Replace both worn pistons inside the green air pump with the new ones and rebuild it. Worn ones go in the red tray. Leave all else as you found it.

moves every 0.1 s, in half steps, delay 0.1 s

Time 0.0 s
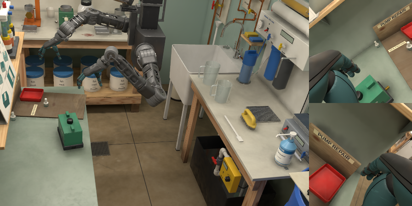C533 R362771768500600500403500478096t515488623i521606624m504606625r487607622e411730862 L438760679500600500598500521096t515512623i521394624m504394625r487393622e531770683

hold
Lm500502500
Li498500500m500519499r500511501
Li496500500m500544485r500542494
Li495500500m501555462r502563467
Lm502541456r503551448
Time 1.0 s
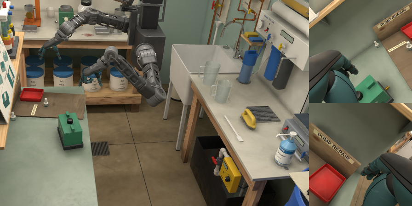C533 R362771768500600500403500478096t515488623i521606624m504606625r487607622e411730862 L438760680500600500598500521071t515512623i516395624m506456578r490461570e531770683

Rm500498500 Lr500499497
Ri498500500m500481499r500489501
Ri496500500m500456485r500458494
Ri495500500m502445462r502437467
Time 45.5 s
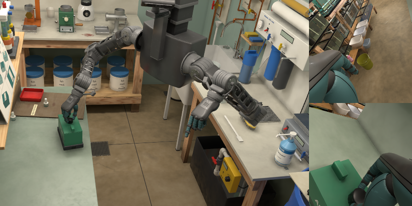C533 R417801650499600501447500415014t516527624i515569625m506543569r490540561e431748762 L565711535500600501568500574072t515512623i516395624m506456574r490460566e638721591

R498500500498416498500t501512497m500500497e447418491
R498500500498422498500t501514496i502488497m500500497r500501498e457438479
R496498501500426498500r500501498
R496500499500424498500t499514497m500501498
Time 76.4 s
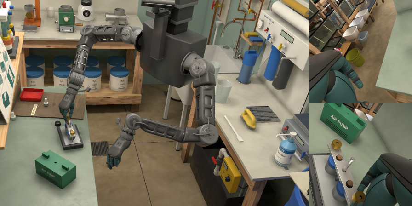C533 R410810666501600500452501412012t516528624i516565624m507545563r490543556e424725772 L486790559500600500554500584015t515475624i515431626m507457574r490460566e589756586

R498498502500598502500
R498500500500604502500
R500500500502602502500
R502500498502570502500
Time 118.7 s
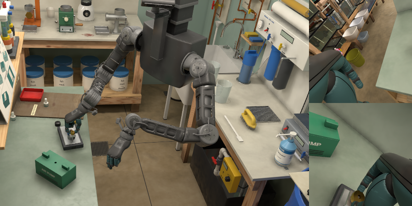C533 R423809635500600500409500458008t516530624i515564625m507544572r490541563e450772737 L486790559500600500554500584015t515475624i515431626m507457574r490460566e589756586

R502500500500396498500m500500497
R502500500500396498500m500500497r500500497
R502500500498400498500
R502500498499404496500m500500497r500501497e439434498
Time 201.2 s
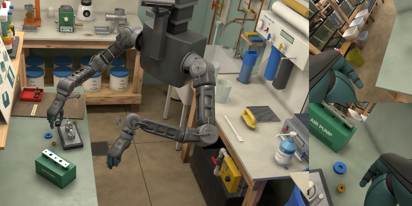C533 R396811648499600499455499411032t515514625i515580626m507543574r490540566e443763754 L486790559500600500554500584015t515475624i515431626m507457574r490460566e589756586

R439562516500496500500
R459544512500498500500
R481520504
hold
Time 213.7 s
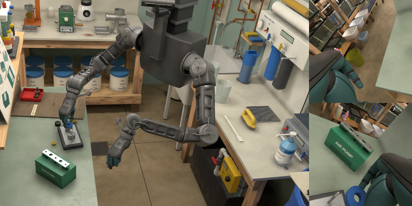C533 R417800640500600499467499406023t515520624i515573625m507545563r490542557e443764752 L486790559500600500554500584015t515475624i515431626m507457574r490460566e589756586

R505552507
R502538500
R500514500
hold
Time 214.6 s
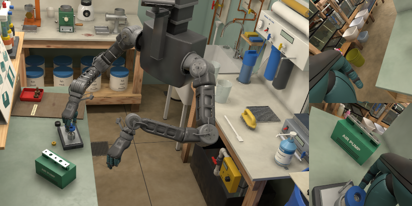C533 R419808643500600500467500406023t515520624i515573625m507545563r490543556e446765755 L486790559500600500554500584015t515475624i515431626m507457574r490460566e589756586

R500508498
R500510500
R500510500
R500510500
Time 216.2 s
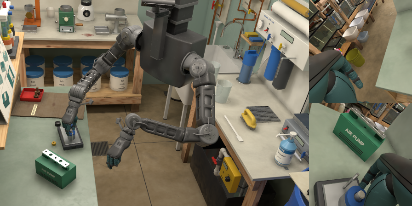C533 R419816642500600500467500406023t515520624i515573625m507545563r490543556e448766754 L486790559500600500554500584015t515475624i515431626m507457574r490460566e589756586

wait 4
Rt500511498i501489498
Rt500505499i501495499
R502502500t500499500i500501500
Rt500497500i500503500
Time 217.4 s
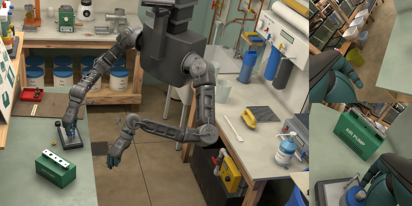C533 R419816643500600500467500406030t514516624i515577625m507544564r490543556e448766754 L486790559500600500554500584015t515475624i515431626m507457574r490460566e589756586

Rt501500500m500500506r500499506
Rm500499505r500499505
R500498500r500499504
R499480496m500500502
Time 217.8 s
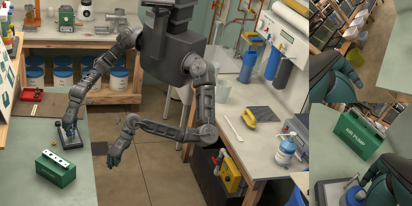C533 R419816643500600500467500406032t515514624i515579625m507544572r490541564e448766754 L486790559500600500554500584015t515475624i515431626m507457574r490460566e589756586

R499454487500502498500
R494446460499504496500
R491452427495508493500
R489466404496510491500
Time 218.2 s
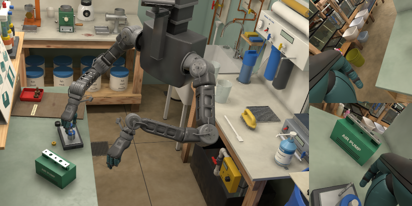C533 R419809639502600499465500406032t515514624i515579625m507544574r490540566e446766751 L486790559500600500554500584015t515475624i515431626m507457574r490460566e589756586

R489476396496510489500
R487482395494510489500
R487484395494510491500
R487486395494510491500
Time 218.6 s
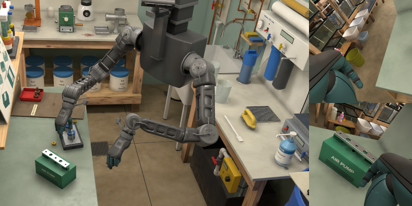C533 R417802617510599496459500409032t515514624i515579625m507544574r490540566e444769729 L486790559500600500554500584015t515475624i515431626m507457574r490460566e589756586

R489488394494510491500
R489488396494512491500
R489486396494512491500
R488488408495510493500e484454421
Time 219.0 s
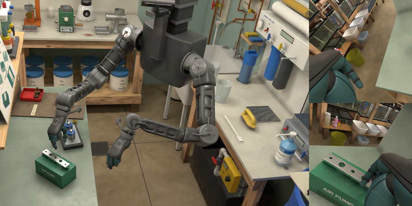C533 R415800594517598491452500412032t515514624i515579625m507544574r490540566e445766706 L486790559500600500554500584015t515475624i515431626m507457574r490460566e589756586

R490492429495506495500e471450445
R492496462496504497500e479466471
R499498485e492486490
hold
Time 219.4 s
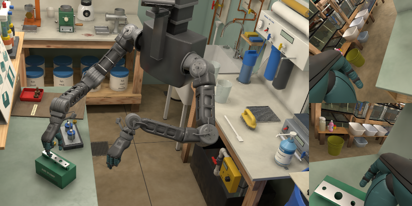C533 R414797579521597488448500415032t515514624i515579625m507544574r490540566e442756693 L486790559500600500554500584015t515475624i515431626m507457574r490460566e589756586

hold
R500518502500506500500t500502500i500498500
R499538504498508500500t500505500i500495500
R501544504498506500500
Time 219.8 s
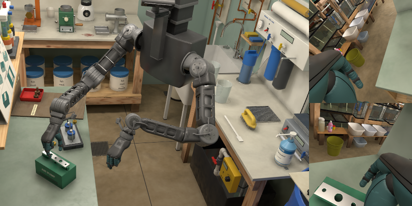C533 R414799578521597487446500416032t515515624i515579625m507544574r490540566e442756693 L486790559500600500554500584015t515475624i515431626m507457574r490460566e589756586

R500536502t500504500i500495500
R500520500
Rt500507499i501493499m500500498r500500498
Rt500501500i500498500m499500500r500500501
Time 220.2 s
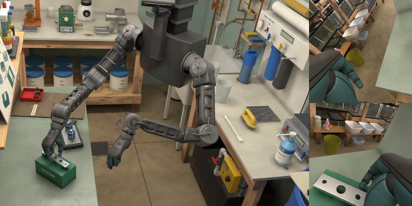C533 R414806578521597485444500417024t515519624i515573625m507544574r490540566e444758693 L486790559500600500554500584015t515475624i515431626m507457574r490460566e589756586

Rt500506499i501494499m500500499r500500499
Rt500503501i500497501m500500501r500500501
Rm500500501
Rt500498500i500502500
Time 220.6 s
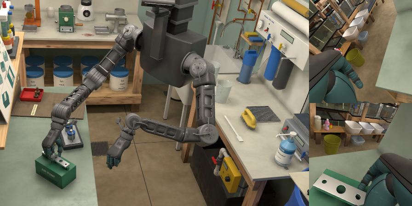C533 R414806578521597485444500417016t515525624i516568625m506544573r490540565e444758693 L486790559500600500554500584015t515475624i515431626m507457574r490460566e589756586

Rt500505498i500494498
Rt501513496i502487496m500500497r500500497
Rt502521495i503480494
Rm500500497r500500497
R500496500m500500497r500500497
R500490502m500500497
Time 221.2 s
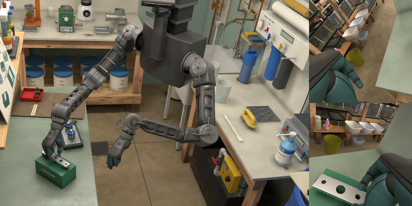C533 R414806579521597485444500417013t515527624i517566625m506544571r490540563e444758693 L486790559500600500554500584015t515475624i515431626m507457574r490460566e589756586

R500478512500504500500m500500497r500500497
R500468529500508500500m500500497r500500497
R504472562500514500500
R504482589502520500500i501481494m500500497r500501498
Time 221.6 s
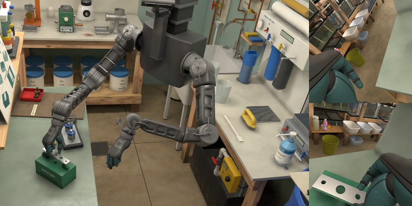C533 R414802581520597485441500419013t515527624i517566625m506544567r490540559e443760697 L486790559500600500554500584015t515475624i515431626m507457574r490460566e589756586

R505492603502522500500
R505492603500522500500
R505490603500522500500m500501498r500501499
R505490603500524500500
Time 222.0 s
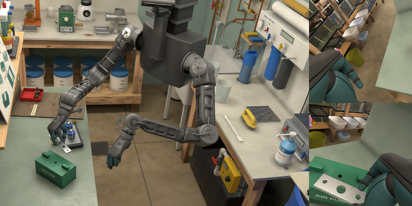C533 R414799602517597482429499429013t515527624i515566625m506544564r490541557e443767717 L486790559500600500554500584015t515475624i515431626m507457574r490460566e589756586

R505492603502524498500
R505492603502522498500r499501499e512502592
R505492603500522500500e513496593
R505492603500524500500
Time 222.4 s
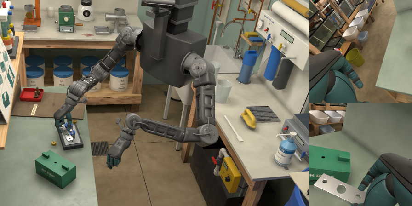C533 R415797624514597480418500443013t515527624i515566625m506545563r490542556e446769737 L486790559500600500554500584015t515475624i515431626m507457574r490460566e589756586

R508492602502524498500
R505494595502522500500
R502508568502514500500
R502522539500508500500
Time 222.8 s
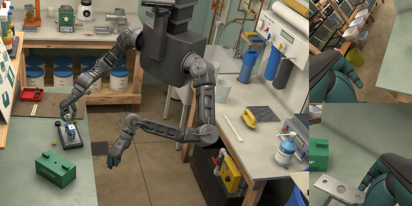C533 R416796646510597478409500458013t515527624i515566625m506545563r489543556e451767756 L486790559500600500554500584015t515475624i515431626m507457574r490460566e589756586

R501516515
R499506504
hold
hold
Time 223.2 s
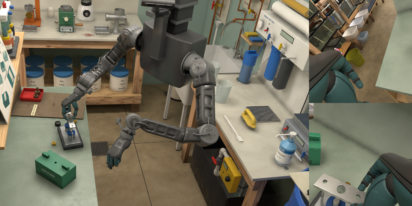C533 R416799651509597477408500461013t515527624i515566625m506545563r489543556e453767761 L486790559500600500554500584015t515475624i515431626m507457574r490460566e589756586

hold
R500500498500498500500
R498502498498496500500
R498506498498496500500
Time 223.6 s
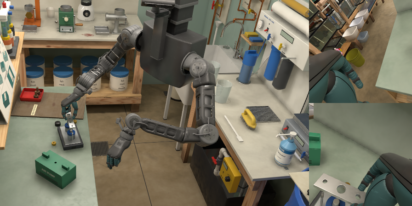C533 R416799651509597477408500461013t515527624i515566625m506545563r489543556e453767761 L486790559500600500554500584015t515475624i515431626m507457574r490460566e589756586

R500508500t500519494
R502510500
R500512500
R500512500
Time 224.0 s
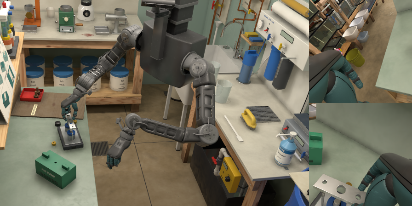C533 R416800651510597477409500459013t514527624i515566625m506545563r489543556e453766762 L486790559500600500554500584015t515475624i515431626m507457574r490460566e589756586

R500510500
R500510500
R500510500t503518494
R500510500
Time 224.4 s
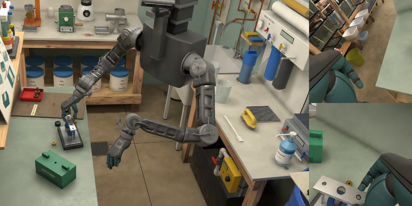C533 R416803651510597477409500459013t513527624i515566625m506545563r489543556e454767762 L486790559500600500554500584015t515475624i515431626m507457574r490460566e589756586

R500510500
R500512500
R500512500
R500498500
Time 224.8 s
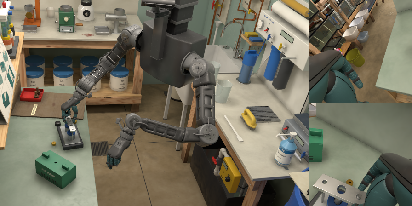C533 R416805651510597476409499459013t514527624i515566625m506545563r489543556e455767762 L486790559500600500554500584015t515475624i515431626m507457574r490460566e589756586

hold
hold
hold
hold
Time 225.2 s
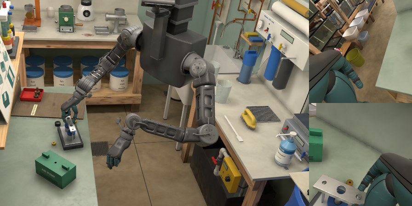C533 R416805651510597477409500459014t515526624i515566625m506545563r489543556e455767762 L486790559500600500554500584015t515475624i515431626m507457574r490460566e589756586

hold
R500500500
R500506500
R500510500
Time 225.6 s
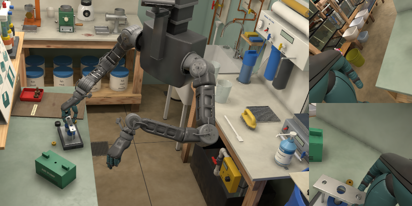C533 R416805651510597477409500459014t515526624i515566625m506545563r489543556e455767762 L486790559500600500554500584015t515475624i515431626m507457574r490460566e589756586

R502510500
R500510500
R500510500
R500510500
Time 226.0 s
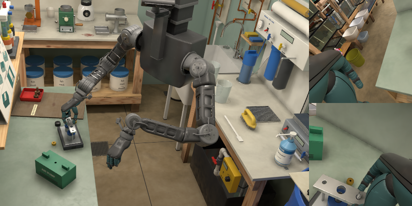C533 R416807651510597477409500459014t515526624i515566625m506545563r489543556e456768762 L486790559500600500554500584015t515475624i515431626m507457574r490460566e589756586

R500512500
R500512500
R500510500
R500510500
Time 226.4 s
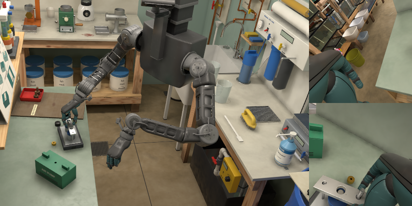C533 R416810651510597477409500459014t515526624i515566625m506545563r489543556e456768762 L486790559500600500554500584015t515475624i515431626m507457574r490460566e589756586

R500510500
R500510500
R500512500
R500512500
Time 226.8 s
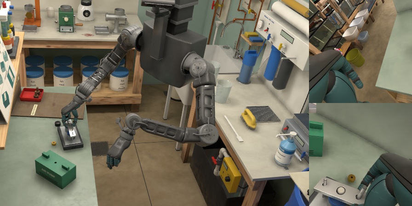C533 R416812651510597477409500459014t515526624i515566625m506545563r489543556e457768761 L486790559500600500554500584015t515475624i515431626m507457574r490460566e589756586

R500510500
R500510500
hold
hold
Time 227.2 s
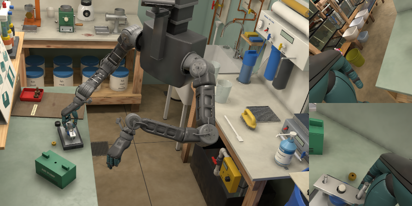C533 R416814651510597477409500459014t515526624i515566625m506545563r489543556e458769761 L486790559500600500554500584015t515475624i515431626m507457574r490460566e589756586

R500502500t501516496i503486496
R500504500t500506499i501495499
Rt500499500i500501500
R500498500t500497500i499503500
R500474500500498500500t500497500i500504500
R499448504500494502500
R498446528505474505500t500498500i500502500m500500502r500499502
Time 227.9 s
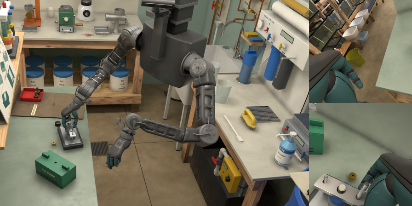C533 R416812651510597477409500459018t515523624i515569625m506545563r489543556e457768761 L486790559500600500554500584015t515475624i515431626m507457574r490460566e589756586

R500464557511450508500i500502500m500499506r500499505
R500482580512434509500r501497506
R501498586512426511500m500500506r501498506e420344590
R501512584512424511500t500499501i500501501m500500506r500499505e418328563
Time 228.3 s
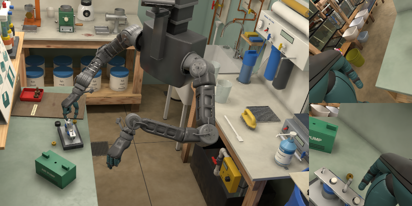C533 R416804662510598486426498432021t515522624i515571625m506544568r490541560e447753775 L486790559500600500554500584015t515475624i515431626m507457574r490460566e589756586

R501526582510426510500
R501550574508434510500m500500502r500500502
R500570567504444511500m500500501
R499568553502456511500m500500501
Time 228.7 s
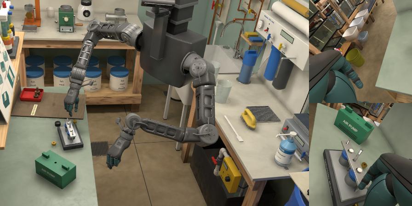C533 R415810680505600498472500404022t515521625i515573626m506544573r490540565e431720783 L485790559500600500554500584015t515475624i515431626m507457574r490460566e589756586

R500554541502468509500
R499530522501482504500
hold
R500502500500498500500
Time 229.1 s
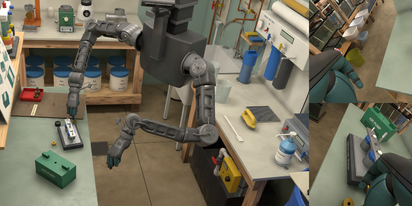C533 R415822688500600500496500400022t515521625i515573626m506543574r490540566e429717781 L486790559500600500554500584015t515475624i515431626m507457574r490460566e589756586

hold
hold
R500520502502500498500t500502499i500497499
R502540502t500503500
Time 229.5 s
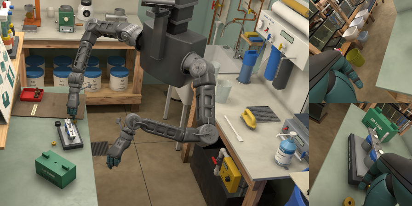C533 R415822688500600500497500400022t515521625i515573626m506543574r490540566e429718781 L486790559500600500554500584015t515475624i515431626m507457574r490460566e589756586

R506546501t500502500i500498500
R502538500
R498522500
hold
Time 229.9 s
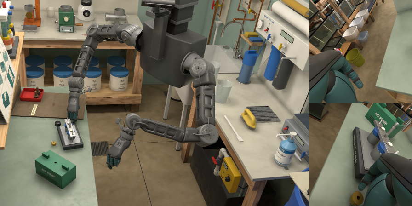C533 R415831689500600500497500400019t515523625i515571626m506543574r490540566e432727781 L486790559500600500554500584015t515475624i515431626m507457574r490460566e589756586

hold
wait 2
Rt500505500i500494500
hold
Rt500505500i500494500
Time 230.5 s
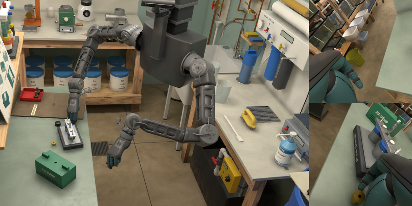C533 R415831689500600501497501400017t515524625i515569626m506543574r490540566e433728781 L486790559500600500554500584015t515475624i515431626m507457574r490460566e589756586

Rt500505500i500494500
Rt500501499i500497499
Rt501507498i501492497m500500499
Rt501514496i502486495m500500497r500500497
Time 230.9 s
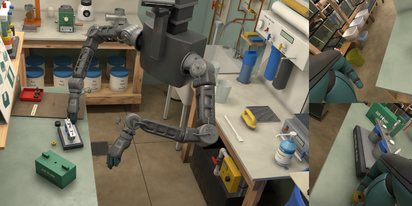C533 R415831688500600501497501400011t515528625i515565626m506543574r490540566e433728781 L486790559500600500554500584015t515475624i515431626m507457574r490460566e589756586

Rt502518495i503483495
Rm500500497r500500497
R500496500m500500497r500500497
R500490500500498500500t501514496i502487496m500500497
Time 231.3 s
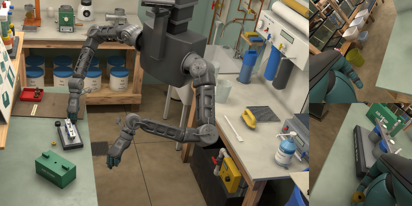C533 R415832689500600501497501400009t515529624i516563625m507544571r490540563e433728781 L486790559500600500554500584015t515475624i515431626m507457574r490460566e589756586

R497470495500484500500t500509498i500492498m500500497r500500497
R495452487500466500500t500507498i500493498m500500497r500501497
R492446478500446500500t500508498m500500497
R493448474500432500500t501508498m500500497r500501498
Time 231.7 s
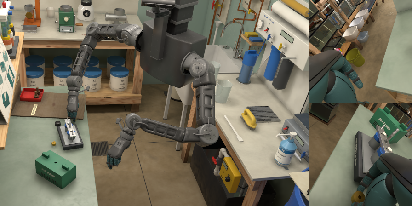C533 R415826687500600501509501400010t515529624i515563626m507544567r490540559e430724780 L486790559500600500554500584015t515475624i515431626m507457574r490460566e589756586

R494448470500422498500t501511497i501490497m500500497r500501498
R492448470500418498500t501512497i502488496m500501498
R490448469500418500500t501514496i502487495r500501499
R490448469500418500500t501516496i502485495m500501499r500501499
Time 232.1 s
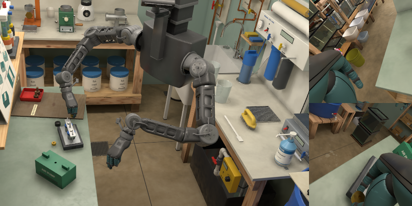C533 R414814681500600500560500420010t515529624i515563625m507544564r490542556e429731774 L486790559500600500554500584015t515475624i515431626m507457574r490460566e589756586

R490454469500418498500t502517495i503484495
R490462469502418498500
R492474472502418500500
R492484472502418500500t501516495
